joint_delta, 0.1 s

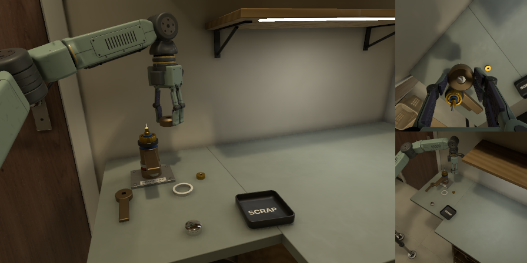R joints -23 106 79 75 76 105 -25, 779 -160 162, -1 0 -100, -50 -87 0, 54. Torso joints 581. Camera 86 -233 339, 95 -1 -31, -3 -100 -4

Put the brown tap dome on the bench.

R523456536493541453730492
